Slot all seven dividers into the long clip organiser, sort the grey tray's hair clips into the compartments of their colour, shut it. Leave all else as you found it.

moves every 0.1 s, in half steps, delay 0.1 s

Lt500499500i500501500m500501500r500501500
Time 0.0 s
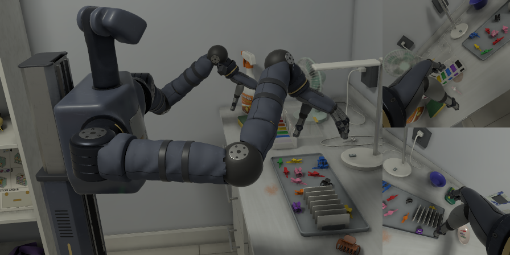C523 R573627530500600500600500490096t515488623i521606624m504606625r487607622l472604602e515612467 L539649644500600500401500510096t515512623i521394624m504394625r487393622l472396602e456648671

L504502498500506500500t500491501i500509501m500509500r500509500l500507504
L508504494500516500500t500488501i500513501m500512500r500512500l500509505
L514506490500526500500t500485501i500513501m500512500r500512500l501509504
L518508488500532500500t500487500i500512500m500512500r500512500l501510504
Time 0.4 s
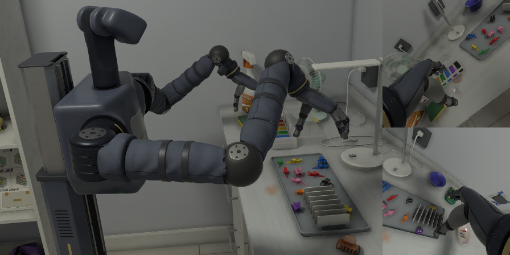C523 R573627530500600500599500490096t515488623i521606624m504606625r487607622l472604602e515612467 L540650643500600500402500518082t515501624i521406625m504404625r487404622l472403606e456648671

L518508486500536500500t500488500i500511500m500512500r500512500l500508502
L518508486500538500500t500487500i500510500m500512500r500512500l500514501
L520510486500538500500t500488500i500511500m500512500r500512500l500512500
L520510486498538498500t500490500i500512500m500512500r500512500l500511500
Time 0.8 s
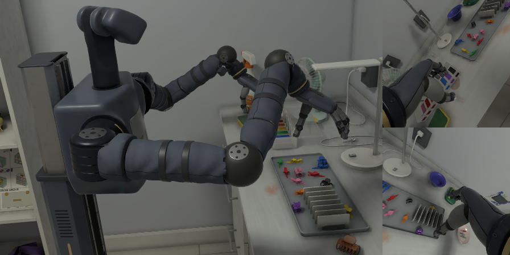C523 R573627530500600500599500490096t515488623i521606624m504606625r487607622l472604602e515612467 L544652640500600501410499544051t515485625i521420626m504419625r488419622l473419609e459645672

L520510486498538498500t500491500i500513500m500512500r500512500l500512500
L520508486500536500500t500491500i500506500m500511500r500511500l500511500
L520508486500536500500t500495500i500506500m500505500r500505500l500505500
L520510486500538500500t500496500m500504500r500503500l500503500
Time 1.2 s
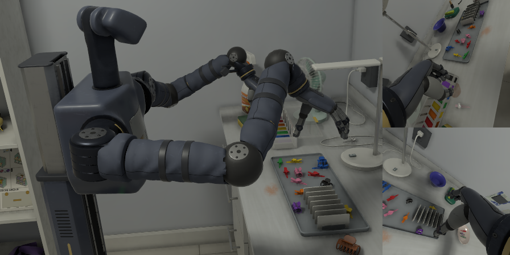C523 R573627530500600500599500490096t515488623i521606624m504606625r487607622l472604602e515612467 L549654637500600500426500567025t515474625i521433626m504434626r488434622l472433609e464642673

L520510486500538500500t500496499i500504499m500502499l500501500
L520510486498536500500t501484495i500509497m500506498
L520510486498536500500t500496499i500503499m500501500r500501500
L520508486500538498500t501491498i500505499m500502500
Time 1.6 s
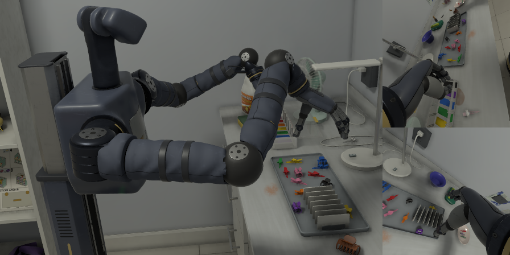C523 R573627530500600500599500490096t515488623i521606624m504606625r487607622l472604602e515612467 L553656634499600500447500585008t516463622i521441624m504439624r488436622l472434609e473642670

L520508484500538498500t499507503i500495502m500498501
L520510484500538500500
L520510486500536500500
L518510488500536500500t500503500m500499500
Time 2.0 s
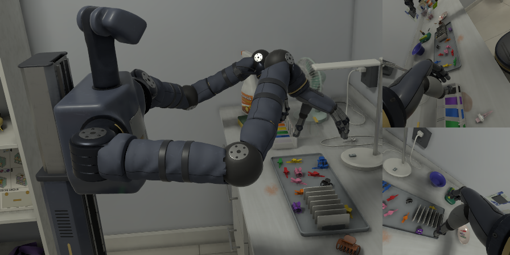C523 R573627530500600500599500490096t515488623i521606624m504606625r487607622l472604602e515612467 L558659631500600500474500596016t515468625i521437626m504437625r488436622l472434609e483643665

L516510490500536500500e538488481
L512512490500534500500e530480490
L510518492500524500500e518480498
L508530494500512500500e506494498
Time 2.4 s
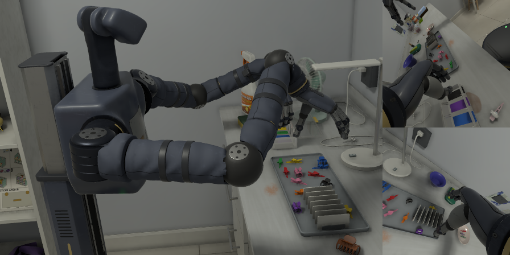C523 R573627530500600500599500490096t515488623i521606624m504606625r487607622l472604602e515612467 L561661628500600500499500600018t515470624i521437626m504437625r488436622l472434609e491641661

L506528496e500502498
L504516498
hold
hold
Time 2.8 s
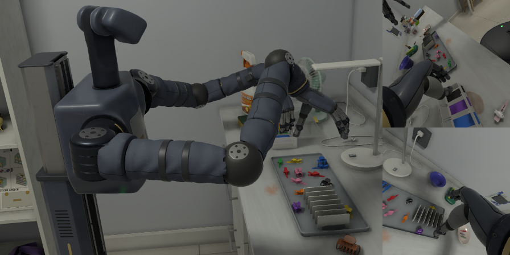C523 R573627530500600500600500490096t515488623i521606624m504606625r487607622l472604602e515612467 L562666628500600500502500600018t515470624i521437626m504437625r488436622l472434609e492640660

hold
L500514500
L500530500
L500532498
L500526500
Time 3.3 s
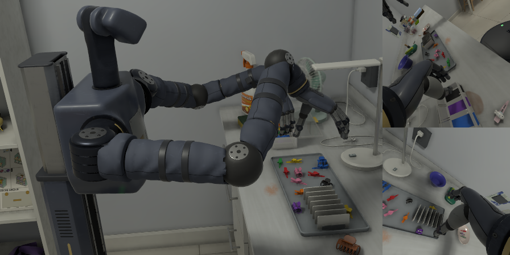C523 R573627530500600500600500490096t515488623i521606624m504606625r487607622l472604602e515612467 L562669628500600500502500600018t515470624i521437626m504437625r488436622l472434609e492641660

L498522500
L500518500
L500510500
hold
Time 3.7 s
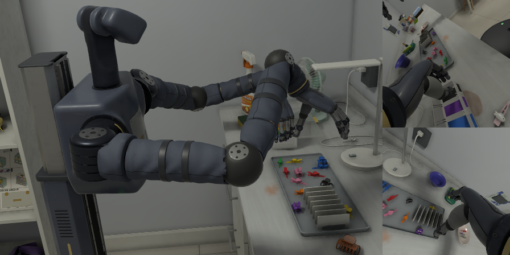C523 R573627530500600500599500490096t515488623i521606624m504606625r487607622l472604602e515612467 L562674628500600500502500600018t515470624i521437626m504437625r488436622l472434609e491643660

hold
hold
Lt500495500i500506500m500505500r500505500l500505500
hold
Lt500495500i500507499m500505500r500506500l500505500
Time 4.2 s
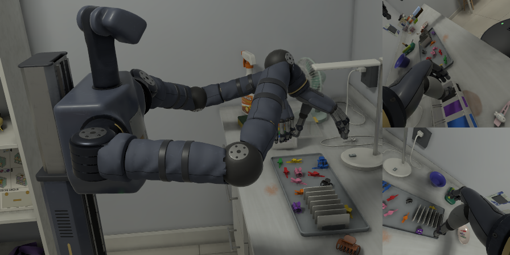C523 R573627530500600500599500490096t515488623i521606624m504606625r487607622l472604602e515612467 L562674628500600500502500600016t515469624i521438626m504438625r488437622l472435609e491643660

Lt500496500i500507499m500505500r500505500l500506500
Lt500496500i500506500m500505500r500505500l500506500
Lt500496500i500501500m500505500r500506500l501506500
L500500500t500496500i500499499m500501500
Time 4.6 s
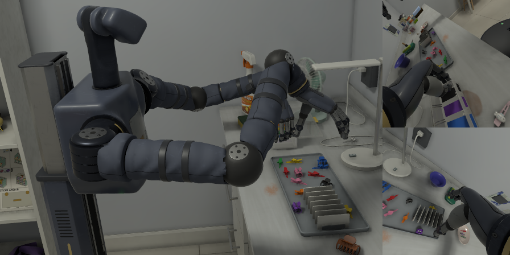C523 R573627530500600500599500490096t515488623i521606624m504606625r487607622l472604602e515612467 L562674628500600500502500600003t515463624i521445626m504445625r487445622l472443609e491643660

Lt500499499i500503499m500501499r500501499l500505500
Lt501495498i500506499m500502499r500503499l500505500
Lt501491496i499508498m500503498
Lt501489496i499508497m500504498r501503499
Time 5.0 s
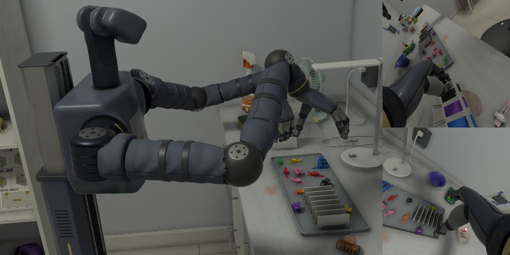C523 R573627530500600500599500490096t515488623i521606624m504606625r487607622l472604602e515612467 L562674628500600500502500600000t515462624i521447626m504446625r487446622l472449610e491643660

Lm500503499r501503499
hold
Li499506498
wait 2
L496500492
L492500476
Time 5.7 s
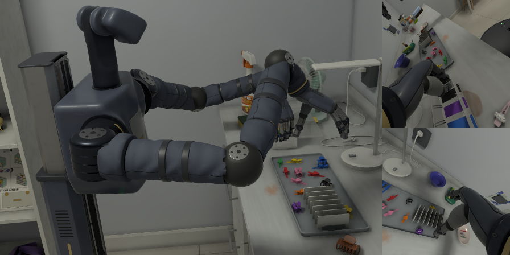C523 R573627530500600500600500490096t515488623i521606624m504606625r487607622l472604602e515612467 L562674628500600500502500600000t515461624i520448626m504447625r487447622l472451609e491643660

L485500462
L485500456
L485500458
L485500460500500500500
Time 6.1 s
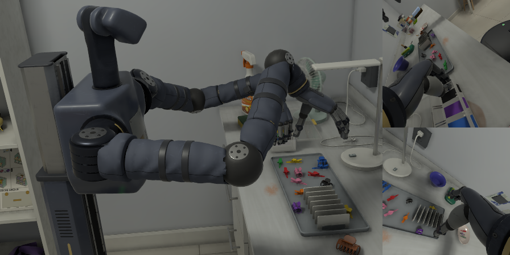C523 R573627530500600500600500490096t515488623i521606624m504606625r487607622l472604602e515612467 L559674620500600500502500600000t515462624i520448626m504447625r488448622l472451609e489645660

L485500462
L485500464
L490500474
L496500486m500501500
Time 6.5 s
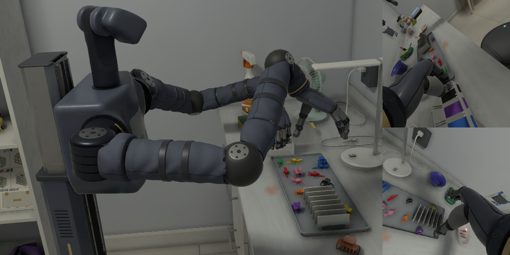C523 R573627530500600500600500490096t515488623i521606624m504606625r487607622l472604602e515612467 L556674613500600500502500600000t515462624i520448625m504448625r488448622l472451609e489647659

hold
hold
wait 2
R488506484500492500500 L500496498t500494499i500503499m500500499r500501499
R473512468500482500500 L500492498t499500500i500501500m500501500r500501500
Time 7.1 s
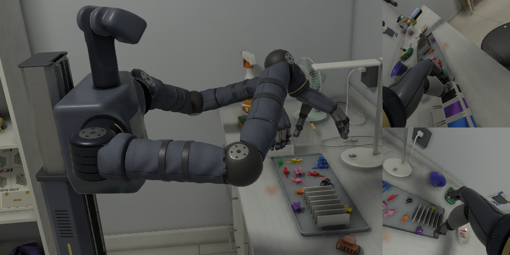C523 R573627530500600500600500490096t515488623i521606624m504606625r487607622l472604602e515612467 L556674612500600500502500600000t515462624i520448625m504447625r488448622l472451609e489647659

R461518453500474500500 L500482498t500501500i500499500m500499500r500499500l500498500
R455520447500468500500 L500468498t500502499i500497499m500497500r500497500l500497500
R451522443500466500500 L500450498t501503499i500495500m500495500r500495500l500496500
R451524441500466502500 L500438494500498500500t501505500i500491500m500492500r500491500l500491500
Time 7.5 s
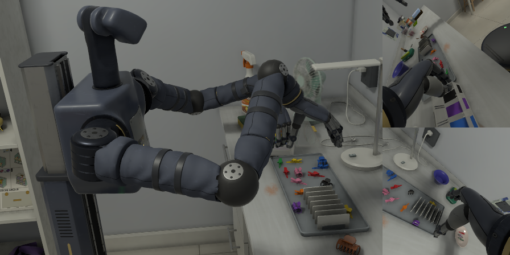C523 R566630521500600500600500508096t515488623i521606624m504606625r487607622l472604602e510618454 L556671611500600500502500600003t514465624i520447625m504446625r487447622l473450609e489646659

R451524441500464502500 L504448484498488498500t500503500m500494500l500489500
R451524441500464502500 L508466474496476496500l500492500
R451524443500466500500 L509480466492468496500l500495500
R451524443502466500500 L509484460490466496500
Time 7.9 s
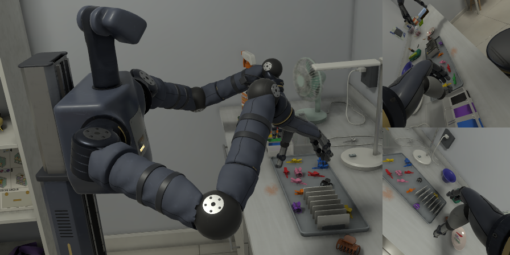C523 R555635509500600499594500534096t515488623i521606624m504606625r487607622l472604602e499625437 L557660608502600498493502600015t515468624i520439625m504439625r487438622l472439609e491644659

R449524441502466502500 L511488456492464496500
R451524441500464502500 L511488454492464496500
R451524441500464502500 L509490456490464496500
R451524443500466502500 L507492462486466494500r500500499
